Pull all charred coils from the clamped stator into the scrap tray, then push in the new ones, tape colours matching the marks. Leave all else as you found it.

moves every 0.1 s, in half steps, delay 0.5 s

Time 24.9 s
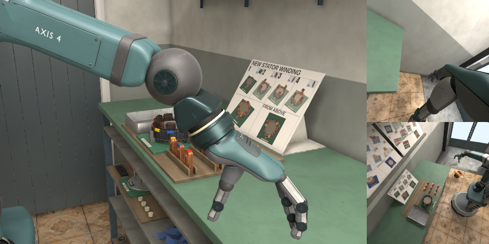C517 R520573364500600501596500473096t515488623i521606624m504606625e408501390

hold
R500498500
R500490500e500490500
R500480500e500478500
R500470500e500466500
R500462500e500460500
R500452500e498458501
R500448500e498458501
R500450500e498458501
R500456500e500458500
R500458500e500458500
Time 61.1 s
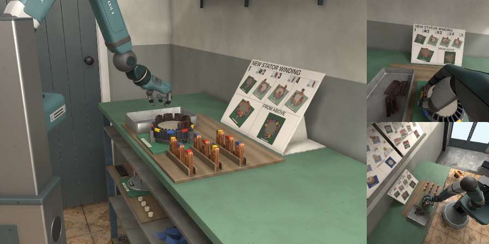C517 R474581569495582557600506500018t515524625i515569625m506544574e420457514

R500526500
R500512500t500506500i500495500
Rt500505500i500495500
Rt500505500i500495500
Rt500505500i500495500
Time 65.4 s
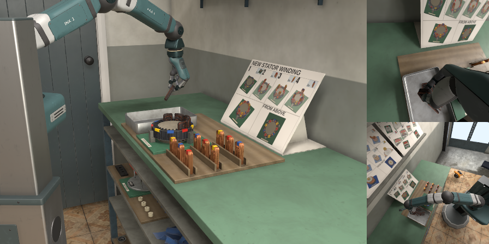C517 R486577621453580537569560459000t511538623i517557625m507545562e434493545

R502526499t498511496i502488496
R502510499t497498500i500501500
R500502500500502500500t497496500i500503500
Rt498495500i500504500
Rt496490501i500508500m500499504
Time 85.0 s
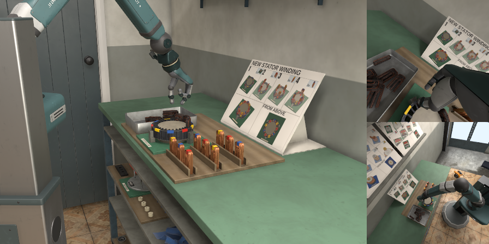C517 R492580576479597512593515534014t515527624i515567626m506543575e428464519

R512526464515520495500
R508546479507510497500
R504552489504504498500
R502548495t500503500i500496500
R501532497t500505500i500493500
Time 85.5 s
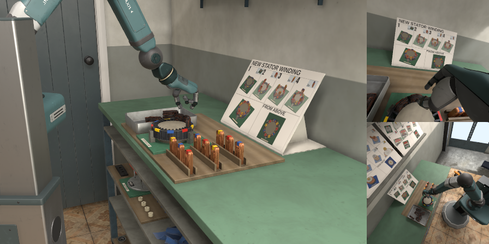C517 R499581558500589546600503494014t515527624i515567626m506543575e428460510

R502514499500500500500t500505500i500493500
R500504500t500505500i501493499
Rt500504500i501493500
Rt500504500i500497500
Rt500505500i500499499
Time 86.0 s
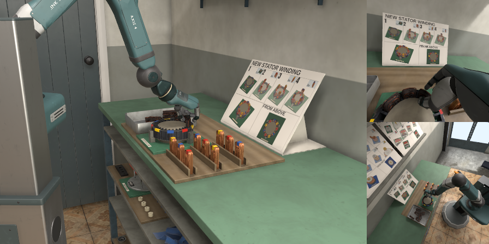C517 R500592554505586551599502487011t515528624i515565626m506543575e436467512

Rt501509497i502487495m500500499
Rt502522491i505473489m500500497
Rt504533482i508462479
Rt504535481i508462477m500500497
Ri508462477m500500497
R497496499m500500497
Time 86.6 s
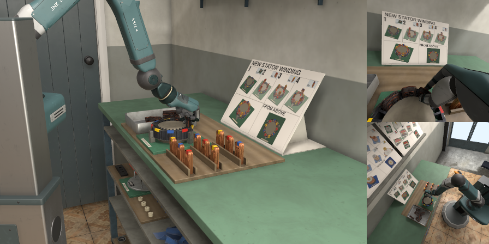C517 R501593554506586551599501487002t515534625i516559626m506543575e438468512

R497492499m500500497
R498478501m500500497
R498460501
R497446499t505535482m500500497
R498442501
R499436503m500500497
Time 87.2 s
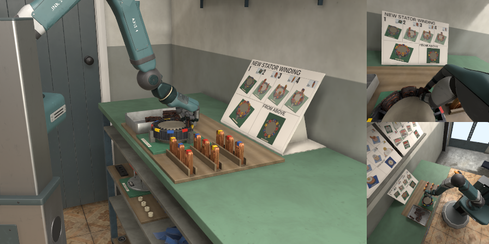C517 R501593554506586551599501487000t516536624i516556626m506544569e438468512

R495432504499500503500
R487448515500498509500
R479470532499498516500m500501499
R466488551498498525500
R452500568495498533500
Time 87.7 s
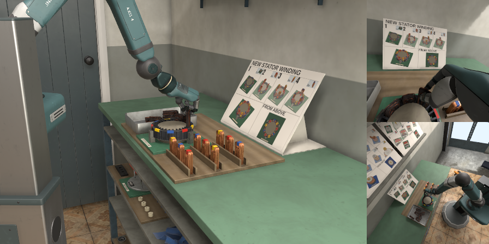C517 R501583554506586551599501487000t515536624i516556626m506544565e431462509

R441504578493498536500
R437506584489498538500
R435506587487498539500
R434506590483500539500
R434506590481502535500
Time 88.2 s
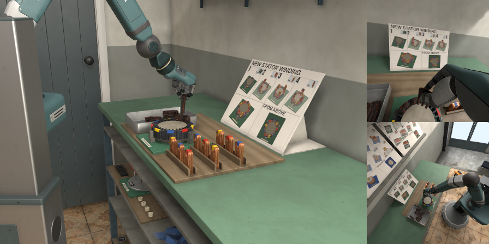C517 R495572560495586550598513488000t514536624i516556626m506545563e421455506

R434506590477502532500
R439510583478502528500
R448518573478502523500
R461538553483500516500
R474562534489500509500t507535482i508462478
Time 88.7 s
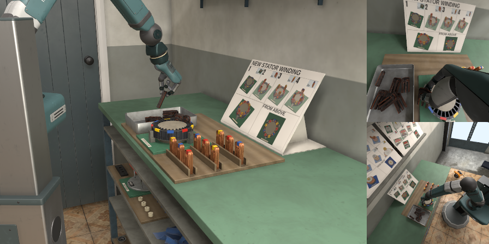C517 R477573581465585540588544485000t514536624i516556626m506545563e420458517

R486578517494500505500
R495582504
R500570500
R500550500t506531485i507465480
R500528500t503515495i503483494
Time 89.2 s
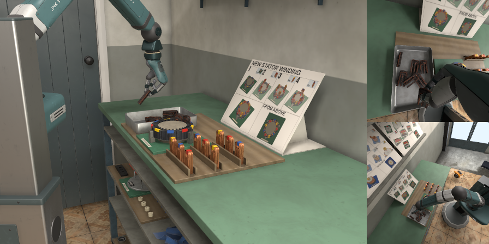C517 R461578600445580524576559473000t514536624i516556626m506545563e422469533

R500512500t500499500i500501500
Rt500498500i499502500
Rt500496499i499504499
R500500500t501490500i499511499m500500502
Rt501489500i499512498m500499507
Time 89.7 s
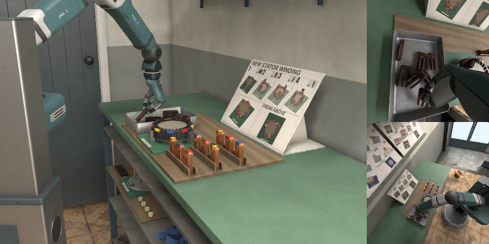C517 R460597602443580521574560471000t515536624i516556626m506545563e426480541

Rt500495501i499507500m500500505
Ri500501500m500500503
Rt500502500i500498500m500498504
Rm500498504
hold
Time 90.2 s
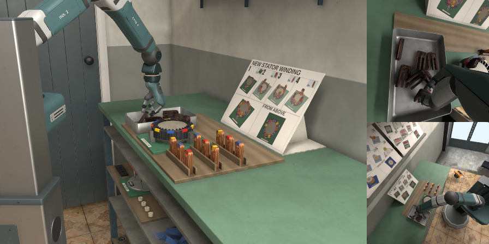C517 R460598602444580522574560471008t515531624i516562626m506545563e427481542

Ri500499500m500500502
Rm500501502
hold
Rt500498500i500501500
R509490496m500501501
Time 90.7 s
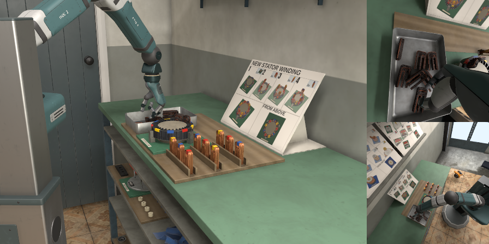C517 R460598602444580522574560471015t515526624i515568625m507542571e427481542

R522476490
R524458489
R515442493t500502500i500498500
R506438495502496499500t501505499i501495499
R507440492505488496500t500501500i500499500
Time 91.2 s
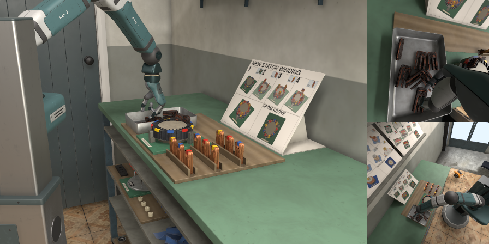C517 R460598602444580522574560471015t515526624i515568625m507543573e427481542

R516456486507474492500t501506499i501494499m500500499
R523478478510462489500t500498501i500501501m499500500
R529492471513450481500t500504499i500495499
R533496467512440474500t499498501i499502501m500500501
R535496462511436471500i499501500
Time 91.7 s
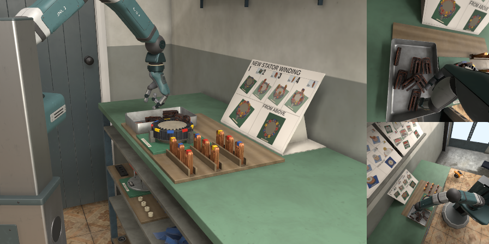C517 R464587600444580521575560472014t515526624i515567625m507543574e426475537

R533498463509436467500t500498501
R535498462506438464500
R533498461502438462500
R533500461499440459500
R533500461495442456500
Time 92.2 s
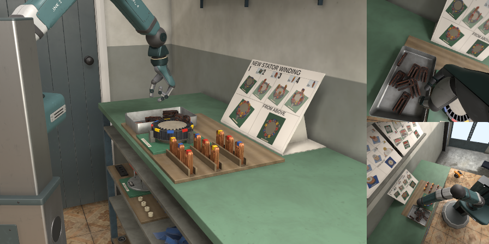C517 R471580593450586509586549510009t515529624i516564625m506543574e425468529

R532500459492444455500
R530500460490448454500
R526504466488456459500
R521508473489466466500
R514524483492478477500
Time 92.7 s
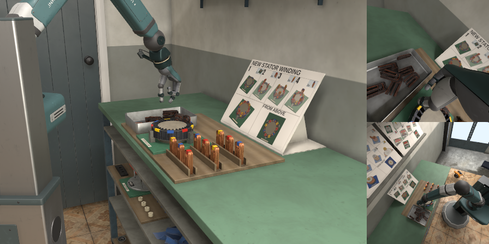C517 R481580583482598492577519561012t515527625i515566625m506543575e424463522

R508544490495488489500
R504552494497496495500
R501548497t500504500i500499500
R500532500t500506500i500496500
R500514500t500506500
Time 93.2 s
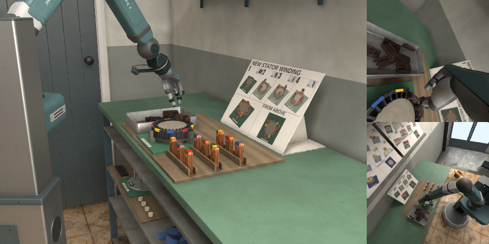C517 R490581573526595485546501589012t515527625i515566625m506543575e424461518

Rt500505500i501496500
Rt500505500i501496500
Rt500505499i501496500
Rt500500499i500496500
Rt500504499i500498500
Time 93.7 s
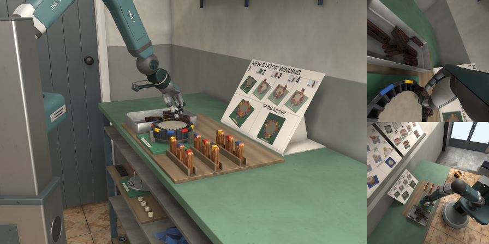C517 R492592572533593485542500591009t515530625i515564625m506543575e430467522

Rt501519494i502485494m500500498
Rt503532486i505472486m500500497
Rt505538480i507467480m500500497
Ri507467481m500500497
R499498503i507467481m500500497
R499492503m500500497
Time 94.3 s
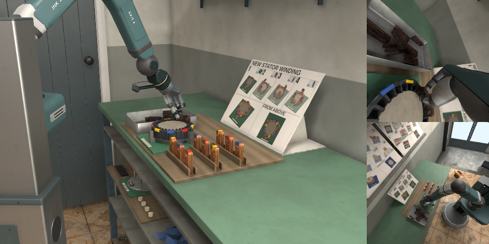C517 R492593572533593485542500591001t515535625i516559626m506543575e430467522

R501478502m500500497
R499460503
R497444499m500500497
R499440498
R500436500499500503500m500500497
R495434504
R485448511497502512500
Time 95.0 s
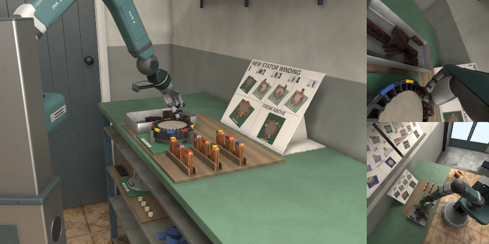C517 R492592572532593485542500591000t516537624i516557625m507544568e429467522

R476474520493506523500m500501498
R463494535489510534500
R449504548483512543500
R439508554478516548500
R435510559473518547500
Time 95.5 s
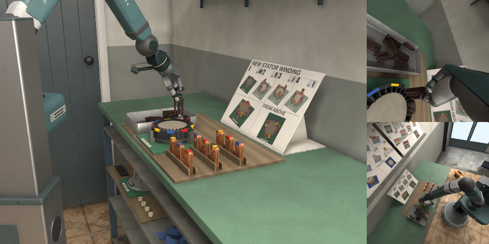C517 R491575572532594485542501591000t515538624i516557625m507544564e421458515

R436514556471518542500
R442520551470518536500
R454538539476514524500
R470562525483510516500
R484578514491506509500
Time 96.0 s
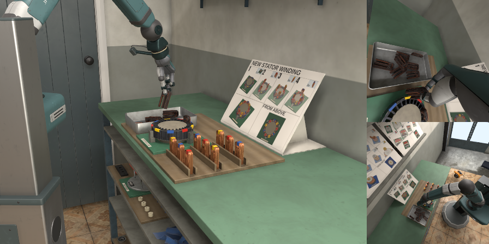C517 R479573581499595470546527585000t515538624i516557625m507545563e420460521

R494584505
R498574501500500500500
R499552498t504533484i506469483
R502530499t502516494i503485494
R502512499t500499500i500501500
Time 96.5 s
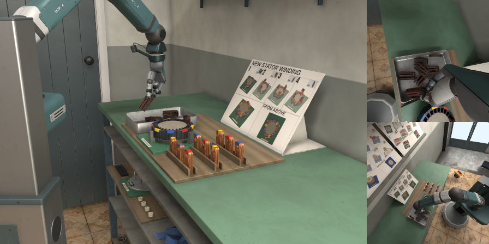C517 R464581592468581451545559567000t515538624i516557625m507545563e425474536

Rt500498500i499502500
R499500498t500496500i499504500
Rt500490500i499509500m500500502
R500500500t500490500i499509500m500499507
Rt500494500m500499505
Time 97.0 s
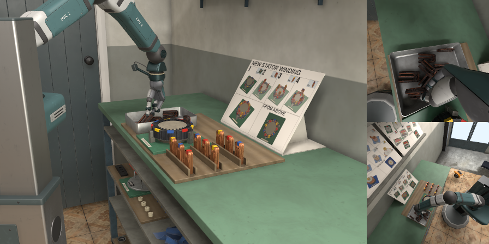C517 R463598592466580450545560566000t515537624i517558625m507545563e429483542

Ri500501500m500498505
Ri500498500m500498504
Rt500498500i500499500
R506490508
R514476520i500501500m500501502
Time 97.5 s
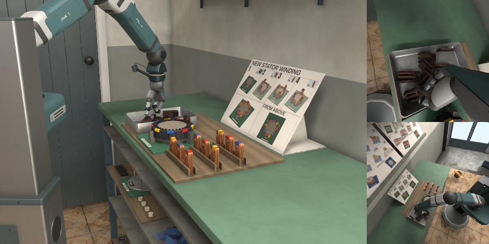C517 R463598592466580450545560566013t515528624i515568625m507544565e429483542

R514460520
R507446510t501502500i500497500m499502502
R508438498502502499500t501505499i501495499
R514438487505506496500t500501500i500499500
R527456472511512491500t501506499i501494499
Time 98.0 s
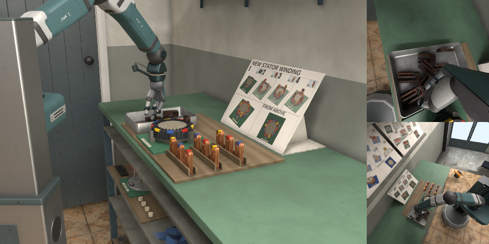C517 R463597593466580450545560566016t515525624i515569625m507542572e429484542

R539478460516518486500t501514496i501486496m500500497
R551490448520524482500t500499500i499500500m500500501
R559496437527528477500t499495502
R565498430528530474500m500500502
R566498428528530474500
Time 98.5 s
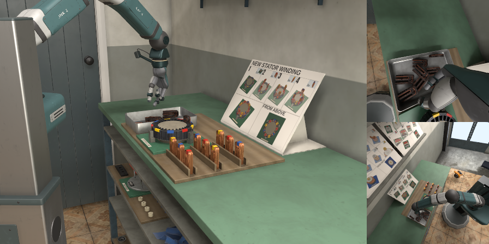C517 R467583594467581452547558566013t515527624i516566625m506544574e427478538

R566498428527530472500
R565500430527530472500
R556502439522524477500
R544508451516518482500
R530526469510512489500
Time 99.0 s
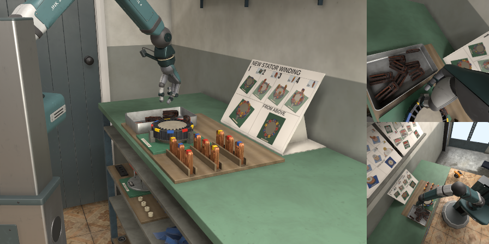C517 R481581581474594478570534563011t515528624i515565625m506544575e427466525

R516546482506506493500
R509550491
R502546495t500505499i500499500
R501530497t500507499i500496500
R499514498t500506500
